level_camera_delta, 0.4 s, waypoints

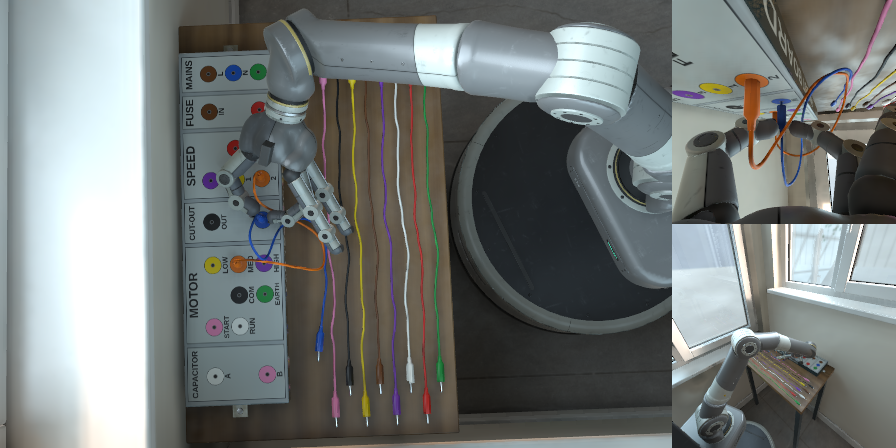R -129 1300 162, -23 60 -77, 94 -7 -33, 13, tips 0 -19 158, 30 125 157, 0 17 160, -30 125 157. Base. Camera 1373, -1 99 12, 100 1 0

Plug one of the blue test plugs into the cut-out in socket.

R498497495513499485501t500499500i500499501m500501500r500500500 B500500500
